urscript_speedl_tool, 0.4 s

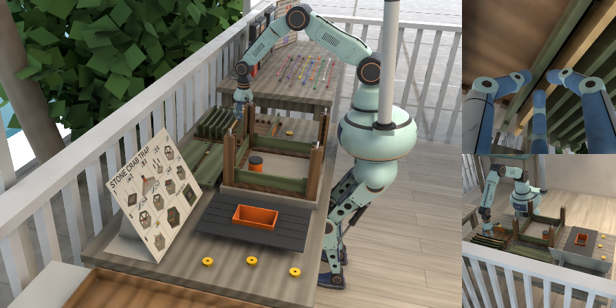R 79 861 2014, 0 100 0, -96 0 28, 24, tips 0 -20 147, 18 10 146, -17 10 147. Base. Camera 951, 1 47 88, 100 -3 0

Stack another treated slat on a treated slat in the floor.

speedl(in_tool([0.000, -0.003, 0.048, -0.01, -0.02, 0.00]), a=5)
rq_move(213)
set_thumb([0.000, 0.000, 0.000])
set_index([0.000, 0.000, 0.000])
set_middle([0.000, 0.000, 0.000])
set_base([0.000, 0.000, 0.000])
